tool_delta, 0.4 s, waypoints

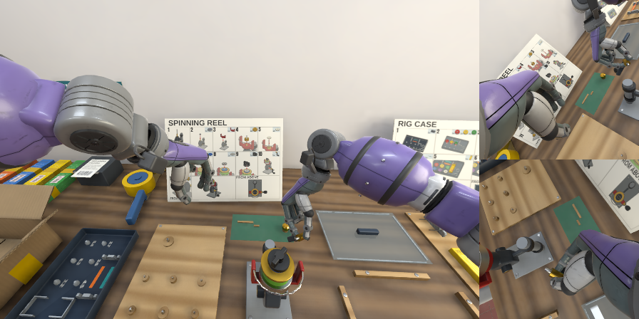R 149 400 266, 10 65 -75, -55 67 51, 3, tips 15 34 124, 16 59 125, 7 45 63, -10 42 56. L -93 275 284, 0 100 0, -54 0 -84, 33, tips 15 -23 124, 24 -71 125, 6 -71 125, -10 -40 66. Base. Head 3 34. Camera 514, 0 56 83, 100 0 0

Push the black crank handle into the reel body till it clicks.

R513474552529523539497t501514495i502487495m500499501r500500500 L500500500500500500501t500499500m500500500r500500499 B500500500 E500500
